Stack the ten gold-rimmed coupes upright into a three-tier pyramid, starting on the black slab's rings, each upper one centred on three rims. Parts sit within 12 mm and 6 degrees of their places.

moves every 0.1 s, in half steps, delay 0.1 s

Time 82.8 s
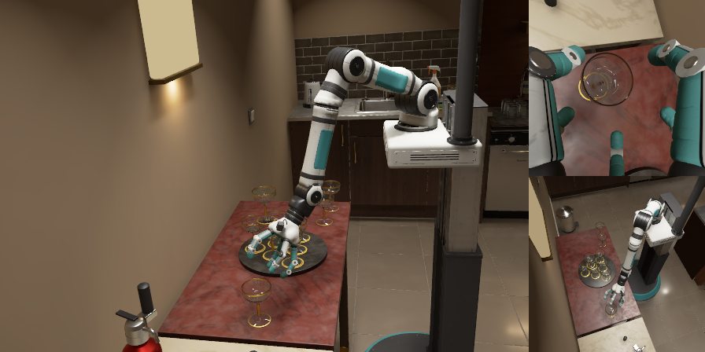C521 R485694573441572463468521592112t500436647i560480647m538552647r462552647l439480647e556555620

R490538490
R487552487499498498500
R487558487
R488558492
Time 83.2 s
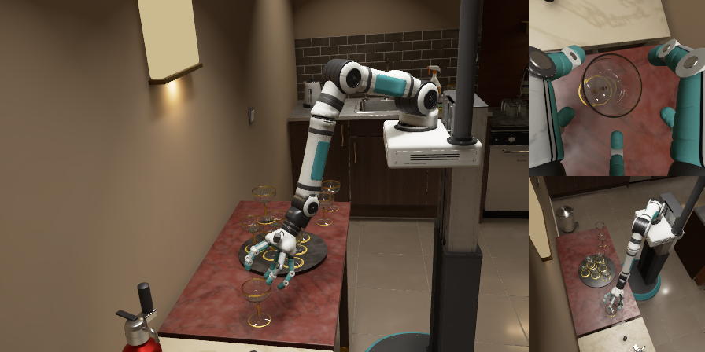C521 R482705570442572462467522592112t500436647i560480647m538552647r462552647l439480647e553566617

R492550493
R498536497
R500522500
hold
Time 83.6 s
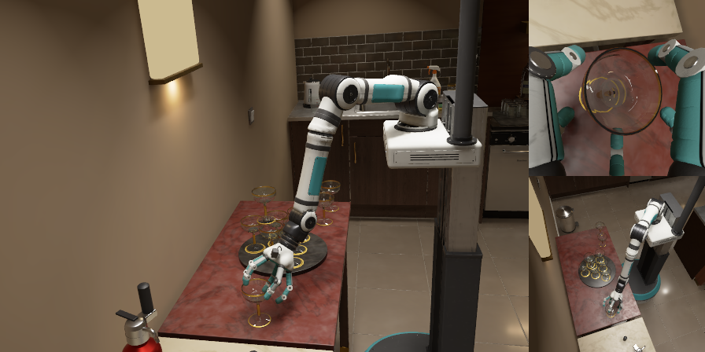C521 R480714569442572462467522592112t500436647i560480647m538552647r462552647l439480647e551575616

hold
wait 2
Rt500503500i497501500m498498500r502498500l503501500
Rt500506500i494502500m496495500r504495500l506502500
Rt500509500i491503500m495493500r506492500l509503500
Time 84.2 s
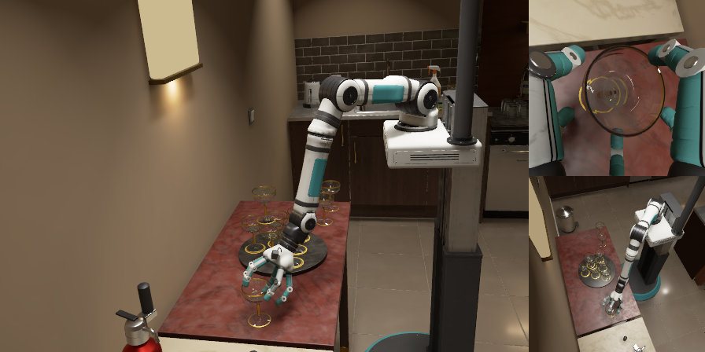C521 R480714569442572462467522592110t500438647i559481647m537551647r463551647l441481647e551575616

Rt500510500i489503500m494491500r506491500l510503500
Rt500510500i491503500m494491500r506492500l510503500
Rt500499500i495502500m497496500r503496500l505502500
Rt500501499i499500499m499498499l501500499
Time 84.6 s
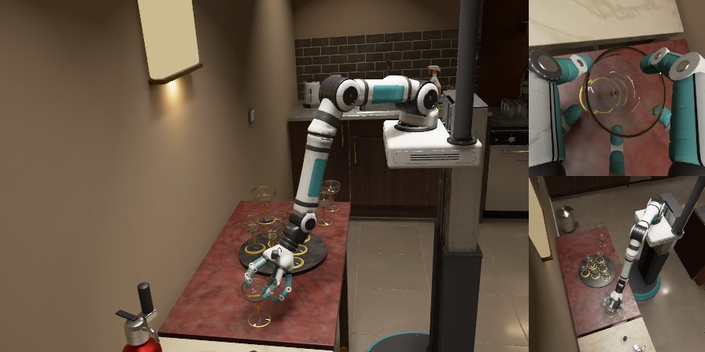C521 R480714569442572462467522592090t500447647i548484647m532544647r470541647l452484647e551575616

Rt500507498i493502498m495492498r504494498l506502498
Rt500514498i486504497m491487497r509488497l514504497
Rt500516497i483506496m489483496r510486495l517506496
R505486506500502500500i488504497r507490497l512504497
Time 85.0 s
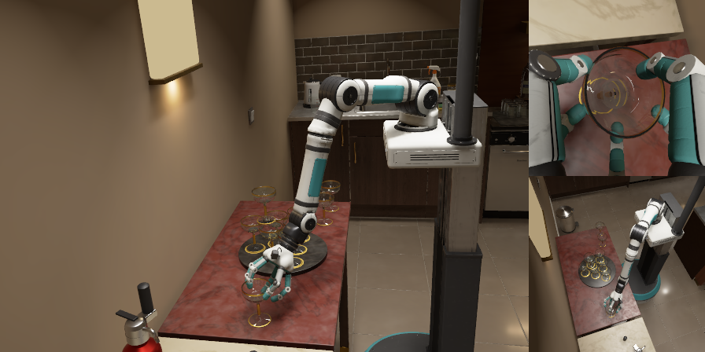C521 R480714569442572462467522592081t500448647i538487644m530544646r476533645l461487645e551575616

R508464514500504500500t500517497i492503498m489480496r505493498l508503498
R515440529500510503500t500513498i500500501m493483497r501499501l500500501
R526428551500520500500t500511498i506498502m495486498r498503501l496499501
R532426566500526500500t500508499i509497503m497488499r497504502l494498502
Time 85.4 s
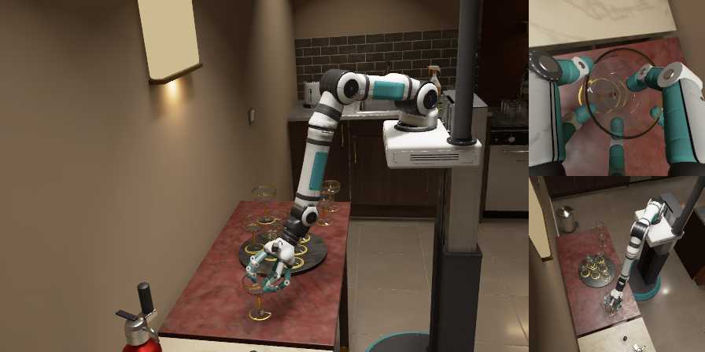C521 R482705574439572465472522594078t500448647i530490643m529544646r479529644l466489644e554563618

R534426575500528500500t500507499i509497502m499490499r497505501l494498501
R537430578500530500500t500506499m499491499r497505501l494498501
R535434579501530502500i504499501r497504501
R537436581501530502500t500508499i499500500m496488498r500499500l501500500
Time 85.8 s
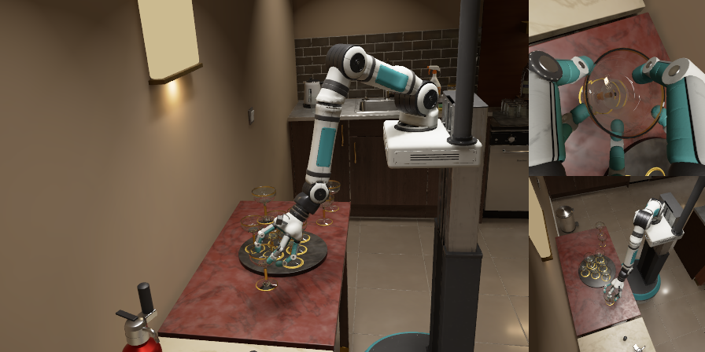C521 R489690590434572479493522597083t500448647i539487645m531544647r476534646l460487645e560547623

R536438584500532500500t500512498i493502498m493483497r504494498l507502498
R537440585500532500500t500515497i489504496m490479495r507490496l512504497
R537444588502532499500i492503498m491481496r505493497l509503498
R537450591503534500500t500512498i499500500m494483497r501499500l501500500
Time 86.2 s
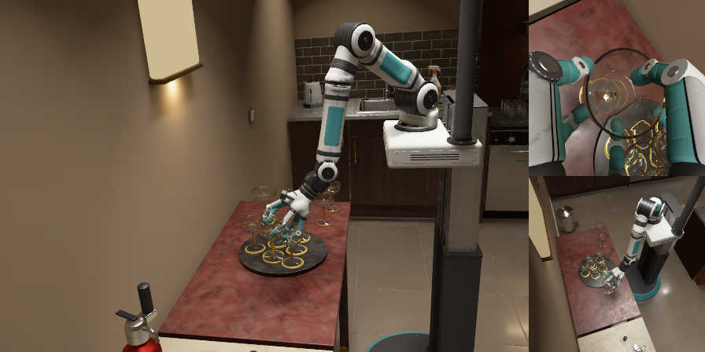C521 R497677609431572495515522596077t500448647i532490643m530544647r479528643l467489643e568533630

R537458594501534502500t500510499i505498502m496486498r498503502l495498502
R536468597500534500500t500508499i508497503m497488499r496505502l493498502
R536478599500534500500t500507499i508498502m498491499r496505502l494498502
R534490601501532502500t500506499i506498501m498492499r497505501l495498501
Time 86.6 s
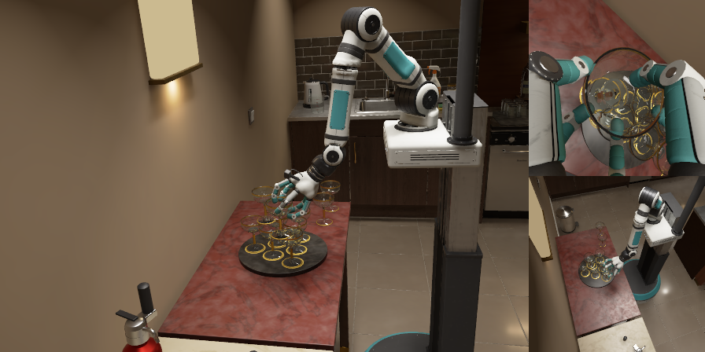C521 R504669630432572512539522589081t500448647i537488645m531544647r477532645l462488645e573525637

R533498599503532500500l496499500
R525506585503528500500t500508499i499500500m496489499r500500499l500500499
R513514561500518500500t500511498i494502498m493485497r504495498l506502498
R506514536500510500500t500514497i490503497m490481496r506491497l510503497
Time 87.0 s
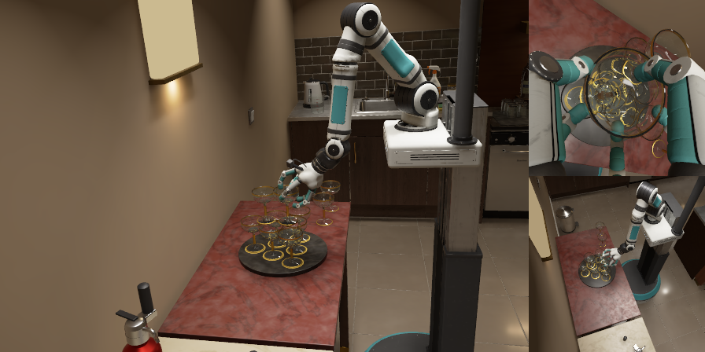C521 R510670650436572527557521579083t500448647i540487646m531544647r475534645l459487645e570525642

R504506515
Rt500512498i498501500m493484497r501498500l503501500
Rt500509499i504499502m496486498r498503502l496499502
Rt500508499i507498502m498488498r497505502l494498502
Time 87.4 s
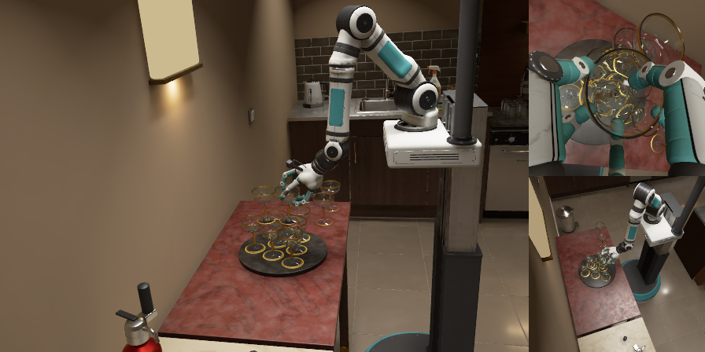C521 R510671653437572529559521578078t500448647i532489643m530544647r479529644l466489644e569526642

R497502505t500506499i508497502m499491499r496506501l493498502
R488510507t500505499i506498501m499493499l494498501
R485518510i504499501r497503501
R486522508t500508499i498501500m495488499r501498500l502501500
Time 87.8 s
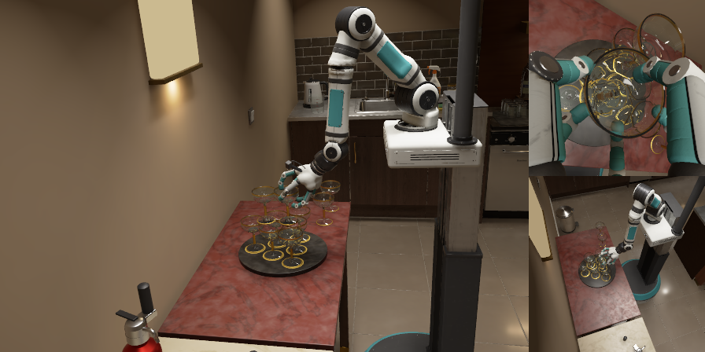C521 R509673653437572529559521578083t500448647i540487646m531544647r475534646l460487646e568528643

R491520505t500512498i492503498m492484497r505493498l508503498
R497514502t500516497i487504496m489479495r508489496l513504496
R501508502t500515497i492503497m491481496r505493497l508502497
R504502502t500511498i500499500m494485497r500501500l500499500
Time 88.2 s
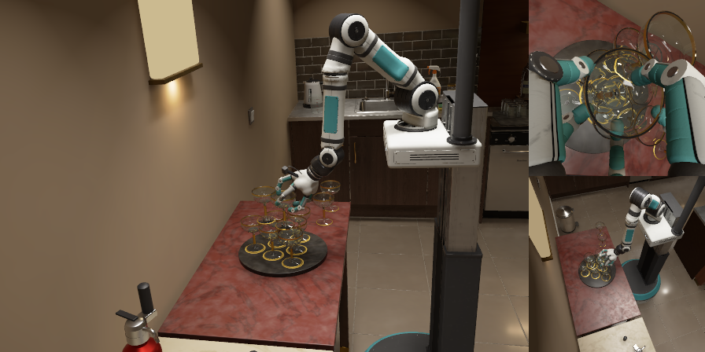C521 R506677654437572529559521578078t500448647i534489644m530544647r479529644l466489644e563532642

Rt500509499i506498502m496487498r497504502l494498502
Rt500507499i508497503m498489499r496506502l493498502
Rt500506499i508498502m498491499l494498502
Rt500503499i501500500m499495499r500501500l499500500
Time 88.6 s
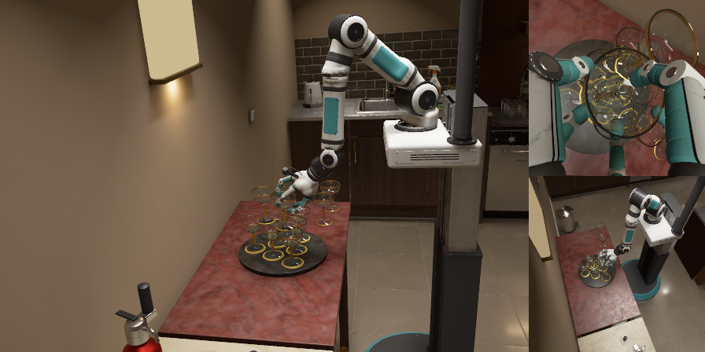C521 R506678654437572529559521578081t500448647i537488645m531544647r476533645l462488645e562532642

Rt500501500i495501499m499500500r502497499l504501499
Rt500499500i495501499l504501499
Ri498501499m500501500r501498499l502501499
Rt500499500i500500499m501500500r499500500
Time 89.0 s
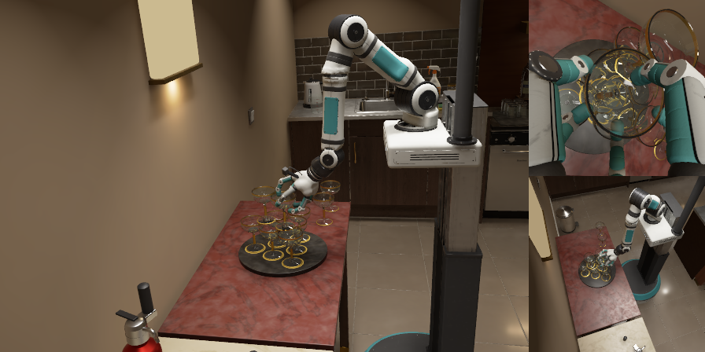C521 R506678654437572529559521578083t500446647i535489644m531546647r477531644l464488644e562532642

Rt500499500i501500500r499501500l499499500
Rt500495500i505498500m503503500r497505500l495498500
Rt500493500i514496502m505506500r492512502l486495502
Rt500491500i521493502m507508500r489516502l481494502
Rt500491500i520494502m507508500r489515502l481494502
Rt500495499m504504499r492510500
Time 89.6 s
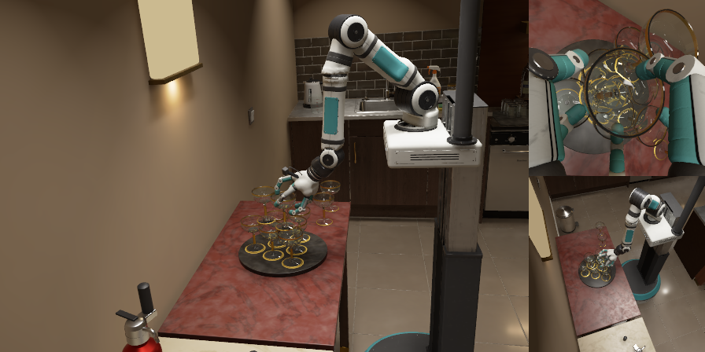C521 R506678654437572529559521578105t500437647i551483646m537552647r468544647l449483646e562532642

Ri507498500
Rt500501500m500499500
Rt500502500m499498500
R508488501
